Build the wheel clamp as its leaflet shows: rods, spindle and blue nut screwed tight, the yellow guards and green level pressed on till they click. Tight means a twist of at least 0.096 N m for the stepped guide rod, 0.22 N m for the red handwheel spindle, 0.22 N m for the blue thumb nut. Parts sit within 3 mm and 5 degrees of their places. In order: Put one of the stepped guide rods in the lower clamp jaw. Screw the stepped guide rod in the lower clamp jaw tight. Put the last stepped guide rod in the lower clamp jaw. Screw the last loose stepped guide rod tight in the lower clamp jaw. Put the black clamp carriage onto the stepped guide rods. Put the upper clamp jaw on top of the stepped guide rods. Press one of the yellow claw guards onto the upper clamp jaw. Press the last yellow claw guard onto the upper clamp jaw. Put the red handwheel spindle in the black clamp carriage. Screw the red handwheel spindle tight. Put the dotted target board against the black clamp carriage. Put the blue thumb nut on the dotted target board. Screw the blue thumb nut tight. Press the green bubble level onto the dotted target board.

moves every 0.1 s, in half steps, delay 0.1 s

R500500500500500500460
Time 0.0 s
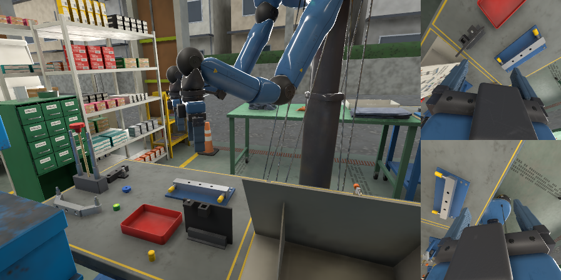C518 R461565503500600500474500597094e529520542 L486554409500600500474500597094e555520441

R495496509500508500460 L501496489
R487492520500520500460 L504490472499500502500
R474488540500538500500 L507482445495500504500
R460482560500558500460 L514472416494500506500
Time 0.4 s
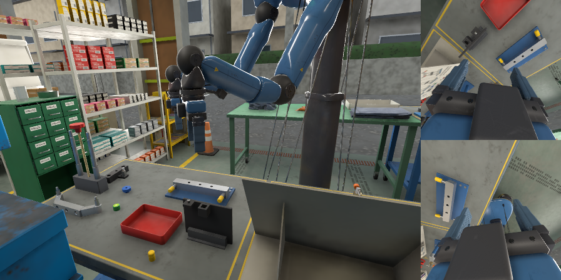C518 R459564506500600500485500599086e529520542 L487553405499600499474500597094e555520440

R449478573500570500460 L520466400493500508500
R446476578500574500468 L526466393493500508500
R450478575500572500500 L528468399492500507500
R453478570500568500500 L529470409492500507500
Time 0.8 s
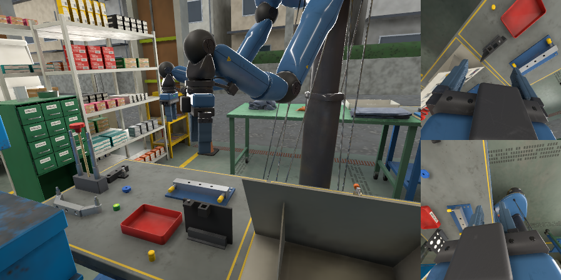C518 R448559522500600500537500593032e522518547 L491546383493600495474503597094e555517431

R464484553502552501500 L526476432
R480490532502530501500 L516484458496500503500
R491496516500514500500 L508494481
hold
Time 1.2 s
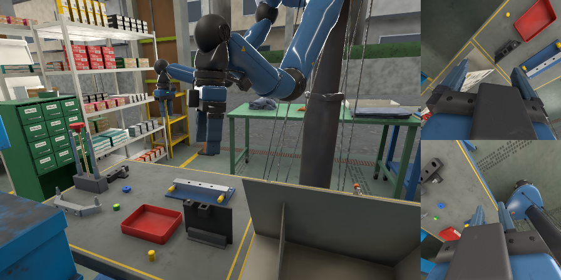C518 R441557532500600500565500576032e517515551 L496542370490599491474506596094e557515424

hold
hold
R500492500 L500494500
R500478500e500482500 L500480500e500482500
R500464500e501464498 L500464500e500464500
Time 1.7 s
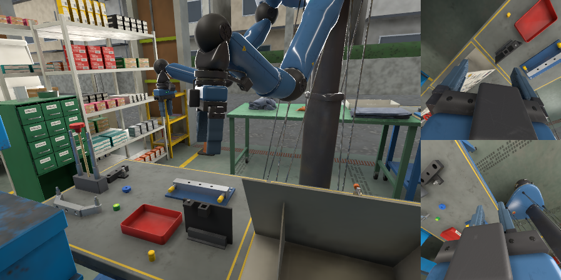C518 R441556532500600500566500575032e517514551 L496541370490599491474506596094e557515424

R502456501e501456498 L502454501e500456500
R503460499e503458499 L502458501e502458501
R502472501e503468499 L502470501e502468501
R500488500
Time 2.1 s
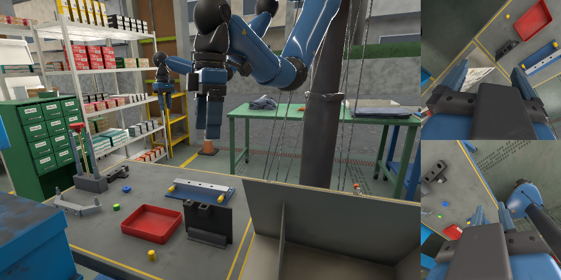C518 R441547532500600500566500575032e517506551 L496533370490599491474506596094e556506424

hold
hold
hold
hold
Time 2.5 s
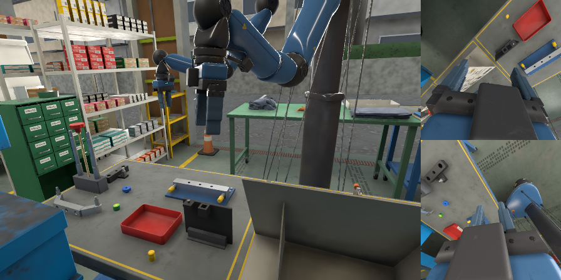C518 R441546532500600500566500575032e517504551 L496531370490599491474506596094e557504424

hold
B502495505
B504488513
B507480523
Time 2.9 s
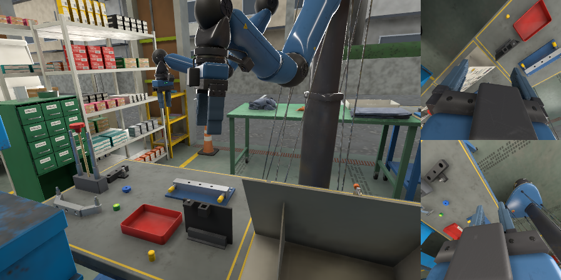C518 R440546531500600500565500576032e516504551 L497531370490599491473506596094e557504424

B510473531
B513465538
B515458545
B518453553
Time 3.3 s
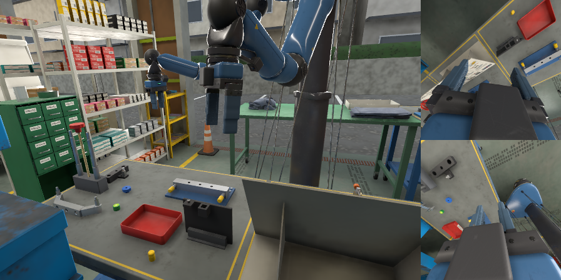C518 R433546527500600500558500581032e506504553 L503531370491599490465506594094e558504430

B521448559
B523444564
B524440568
B525438570
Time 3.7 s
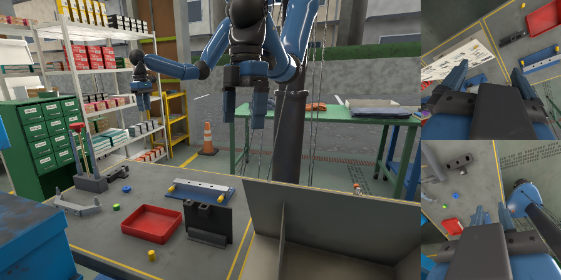C518 R417546514500600500541500591032e486504555 L518531375493599489447506585094e559504443

B526436572
B527436573
B527436573
B526437571
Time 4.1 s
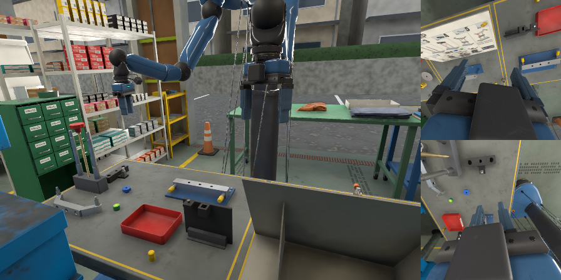C518 R405546499500600500523500597032e462504551 L530531382496599487432506573094e558504458

B524439569
B523442566
B521447561
B519451555
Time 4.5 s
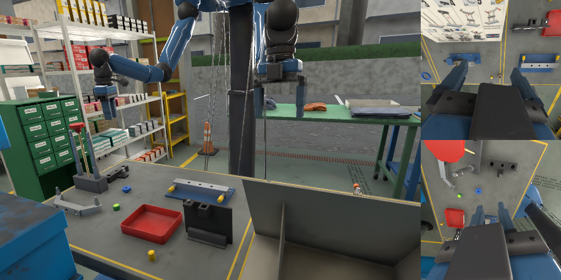C518 R393546478500600500499500600032e440504543 L542531393499599487417506555094e553504472

B517457549
B514463542
B511470534
B508477525
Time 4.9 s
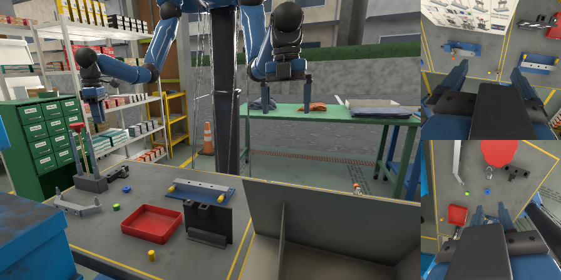C518 R390546465501600500486500599032e425504534 L548531400501599487410506544094e548504482

B505485517
B502493508
hold
hold
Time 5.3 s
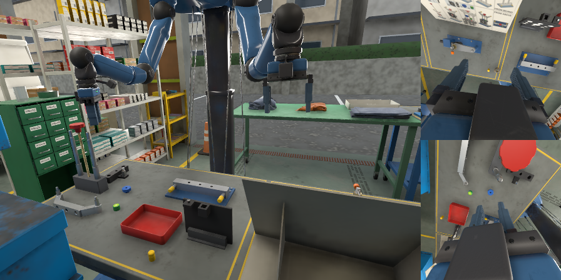C518 R389546459501600500481500598032e420504531 L550531404501599487408506539094e545504485

hold
hold
hold
hold
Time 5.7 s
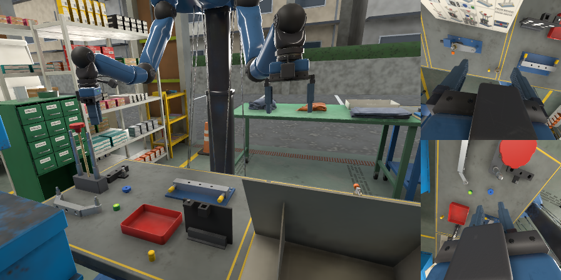C518 R389546459500600500481500598032e420504531 L551531404501599487408506539094e545504485

hold
hold
hold
R485494507500512500500
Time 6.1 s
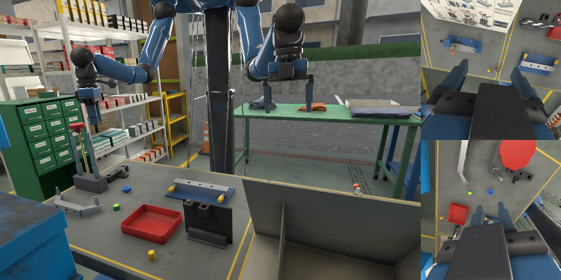C518 R389546459500600500481500598032e420504531 L551531404501599487408506539094e545504485

R464492514500526500500
R449490521500536500500
R445494523500538500500
R458510517500530500500
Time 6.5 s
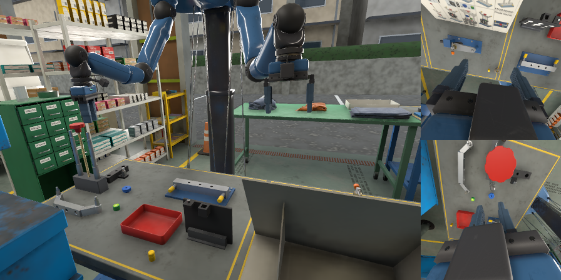C518 R381544462500600500501500600032e417504532 L551531404501599487408506539094e545504485

R475526510500518502500
R491532506500508502500
R498532502
R502522500
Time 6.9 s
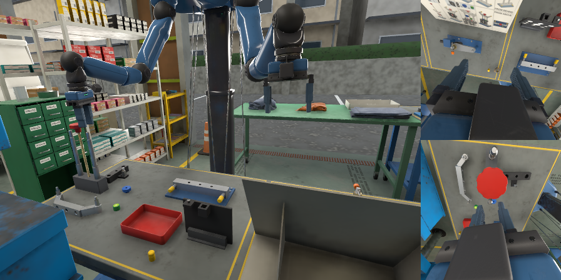C518 R376550464500600500514500599032e415504533 L551531404501599487408506539094e545504485

hold
hold
hold
hold
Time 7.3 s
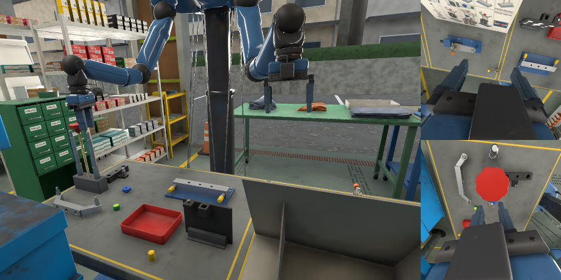C518 R376552464500600500513500599032e415504533 L551531404501599487408506539094e545504485

R498520500
R498540498
R498546500
R498544500
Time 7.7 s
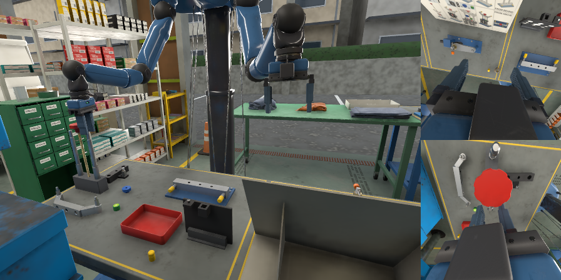C518 R376557464500600500513500599032e415504534 L551531404501599487408506539094e545504485

R498542500
R500534500
R500518500
R500506502
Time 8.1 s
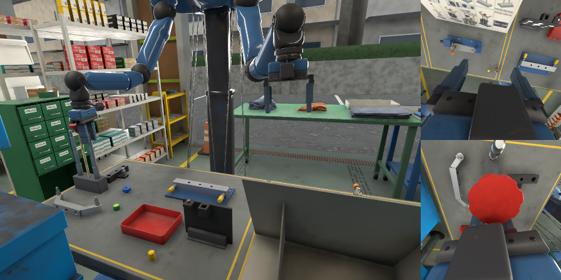C518 R376566464500600500513500599032e415504534 L551531404501599487408506539094e545504485

hold
R500500500500500500468
hold
R500498500
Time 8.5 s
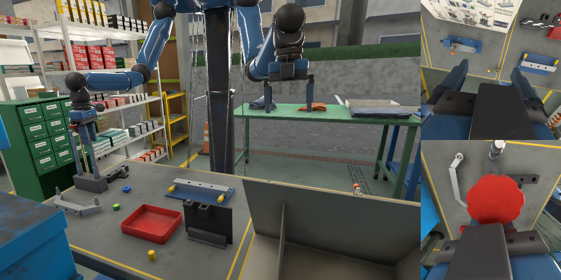C518 R376566464500600500513500599031e415504534 L551531404501599487408506539094e545504485

hold
hold
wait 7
R500472502
R500444502
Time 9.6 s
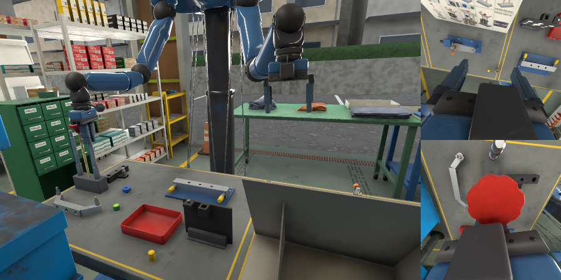C518 R376566464500600500513500599015e415504534 L551531404501599487408506539094e545504485

R500430500
R500428500
R502440500
R502456500500498500500
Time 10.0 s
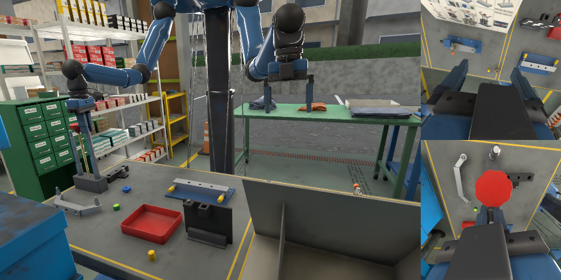C518 R375556464500600500513500599015e415504533 L551531404501599487408506539094e545504485

R512470500500486500500
R524476496500472500500
R546486495500450500500
R563494492500430500500
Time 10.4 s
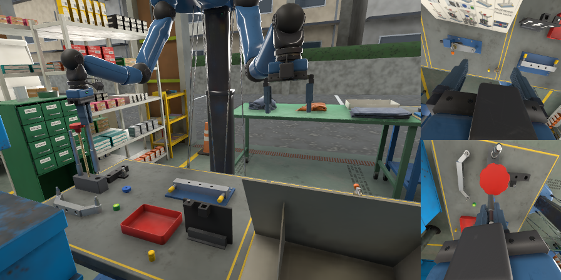C518 R378547464500600500503500600015e416504533 L551531404501599487408506539094e545504485

R576498492500418500500
R577498489500414500500
R577500489500414500500
R575500490500414500500
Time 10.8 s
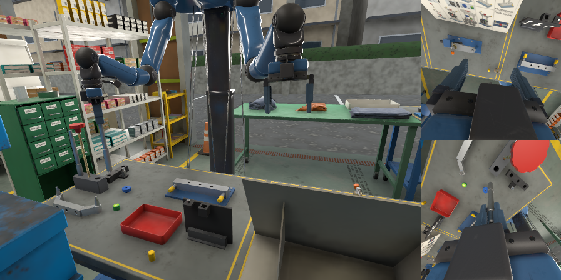C518 R393546462500600500447500585015e423507534 L551531404501599487408506539094e545504485

R575500490500414498500
R575498490500414498500
R577498489500412500500
R577498489500412500500
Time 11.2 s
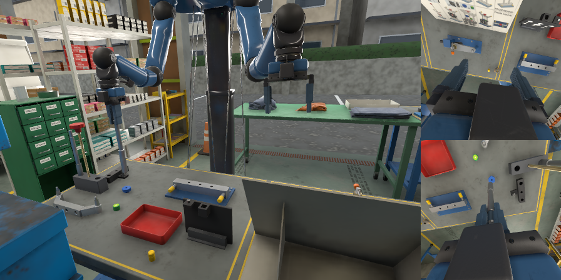C518 R410547459500600500406500534015e430508534 L551531404501599487408506539094e545504485

R575498490500414500500
R576500492500414500500
R576500492500414500500
R575498490500414500500
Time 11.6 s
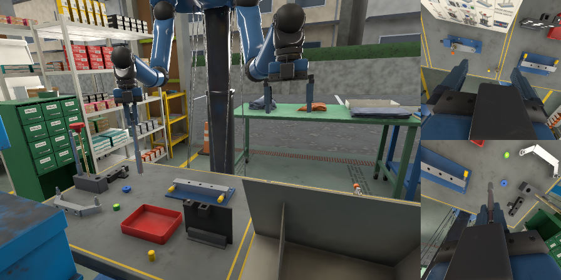C518 R424548457500600500403500477015e436509533 L551531404501599487408506539094e545504485

R575496488500414500500
R575498490500414500500
R576500492500414500500
R575498490500414498500
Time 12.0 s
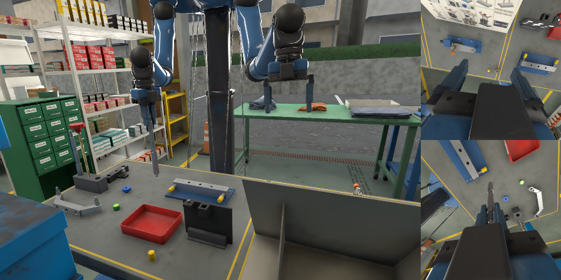C518 R443548454500600500444500417015e443508532 L551531404501599487408506539094e545504485

R577498489500414498500
R577498489500414500500
R575498490500414500500
R575496490500414498500
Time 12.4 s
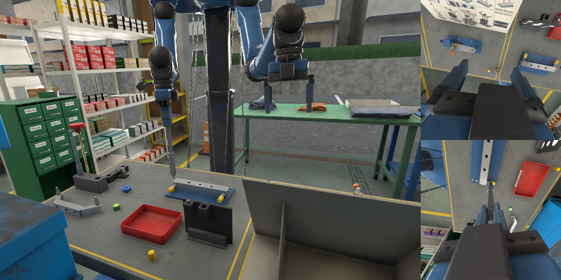C518 R460549452500600501507501400015e450506529 L551531404501599487408506539094e545504485

R576498492500412498500
R575498490498412500500
R575498490498414500500
R575498490500416500500
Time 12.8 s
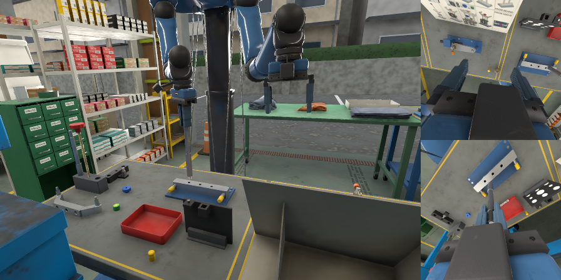C518 R475550449500600501561500421015e457502526 L551531404501599487408506539094e545504485

R571500490500418500500
R563502492500426498500
R546512495500446498500
R526518498500468500500
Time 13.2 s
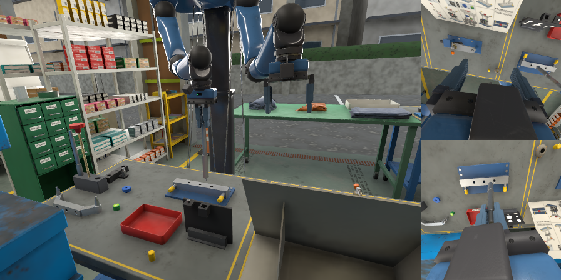C518 R491550447500600500596501472015e465496522 L551531404501599487408506539094e545504485

R510512500500486500500
hold
hold
hold
